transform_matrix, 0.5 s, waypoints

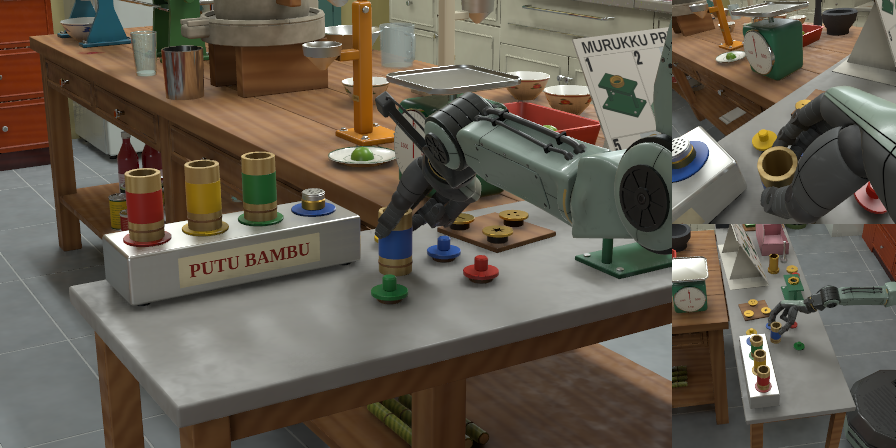R 646 -264 72, 64 6 -77, 10 -100 0, 40, tips 19 25 149, 31 83 150, 8 84 150, -13 48 79. Camera -219 866 520, 62 -72 -30, -76 -65 -2
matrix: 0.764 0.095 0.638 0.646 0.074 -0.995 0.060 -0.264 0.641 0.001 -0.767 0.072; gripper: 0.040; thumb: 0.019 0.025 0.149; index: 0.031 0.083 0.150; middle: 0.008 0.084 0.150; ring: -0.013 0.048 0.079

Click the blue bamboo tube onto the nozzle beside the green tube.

matrix: 0.764 0.096 0.638 0.647 0.074 -0.995 0.060 -0.262 0.641 0.001 -0.767 0.099; gripper: 0.021; thumb: 0.024 0.071 0.132; index: 0.028 0.059 0.142; middle: 0.007 0.062 0.141; ring: -0.013 0.049 0.073
